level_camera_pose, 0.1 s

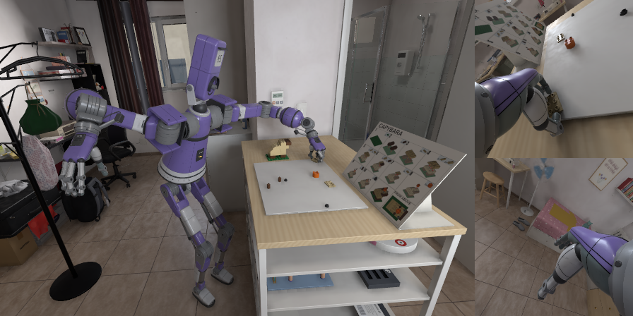R -434 288 592, 0 100 0, -7 -1 -100, 96, tips 15 -12 123, 21 106 124, 4 106 125, -13 107 122. L 415 545 1227, 0 100 0, -37 0 93, 30, tips 15 -16 108, 16 -79 108, 6 -44 75, -10 -40 66. Base. Camera 553, -2 38 93, 100 6 0
R391572398500600500493499400096t500500500i500500500m500500500r500500500 L604636557500600500463500593030t500500500i500500500m500500500r500500500 B500500500

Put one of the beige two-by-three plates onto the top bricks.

L604636557500600500463500593025t501496498i500504499r500499499
